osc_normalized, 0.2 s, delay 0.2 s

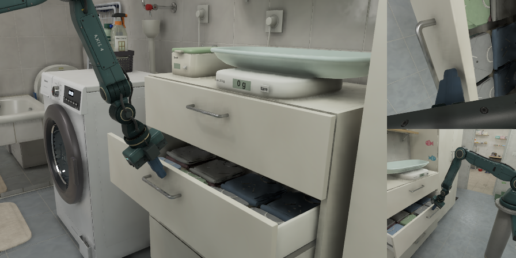R 564 -23 678, 49 -2 -87, 87 0 49, 0. Camera 84 -809 1072, 58 77 -28, 80 -60 0

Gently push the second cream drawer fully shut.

[0.203, 0.001, -0.005, -0.002, -0.088, -0.003, 1.00]
